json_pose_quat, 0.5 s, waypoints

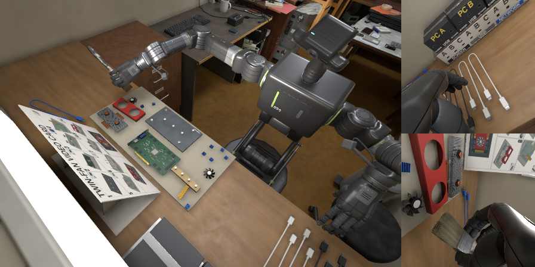R 493 -658 917, 15 -80 -58, 96 26 -12, 32, tips 16 24 124, 20 71 125, 5 70 125, -12 65 122, -28 68 109. L 420 280 958, 0 0 -100, -100 0 0, 96, tips 15 12 123, 21 -106 124, 4 -106 125, -13 -107 122, -28 -104 102. Base. Camera 829 60 1531, -48 -33 -81, -66 75 9
{"right": {"position": [0.493, -0.658, 0.917], "rotation": [0.329, 0.519, 0.723, -0.317], "gripper": 0.032, "thumb": [0.016, 0.024, 0.124], "index": [0.020, 0.071, 0.125], "middle": [0.005, 0.070, 0.125], "ring": [-0.012, 0.065, 0.122], "little": [-0.028, 0.068, 0.109]}, "left": {"position": [0.420, 0.280, 0.958], "rotation": [0.001, 0.707, -0.707, -0.001], "gripper": 0.096, "thumb": [0.015, 0.012, 0.123], "index": [0.021, -0.106, 0.124], "middle": [0.004, -0.106, 0.125], "ring": [-0.013, -0.107, 0.122], "little": [-0.028, -0.104, 0.102]}, "base": [0.000, 0.000, 0.000]}

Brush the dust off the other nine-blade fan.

{"right": {"position": [0.473, -0.647, 0.901], "rotation": [0.259, 0.677, 0.579, -0.373], "gripper": 0.017, "thumb": [0.019, 0.063, 0.108], "index": [0.020, 0.049, 0.118], "middle": [0.005, 0.053, 0.118], "ring": [-0.012, 0.062, 0.121], "little": [-0.028, 0.067, 0.109]}}
